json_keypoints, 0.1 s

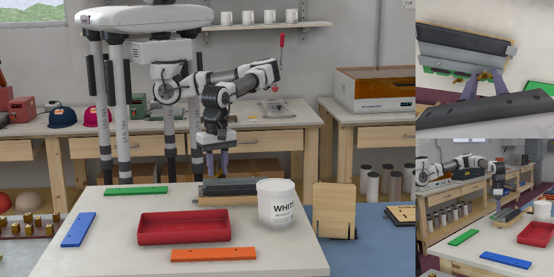R 686 -52 921, 0 -1 -100, -7 -100 1, 32. Camera 1985 -743 1422, -86 44 -26, 46 89 -4
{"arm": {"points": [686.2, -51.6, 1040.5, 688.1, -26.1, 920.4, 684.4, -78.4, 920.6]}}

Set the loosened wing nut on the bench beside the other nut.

{"arm": {"points": [672.1, -45.9, 1051.5, 673.5, -26.3, 931.4, 670.6, -66.7, 931.6]}}
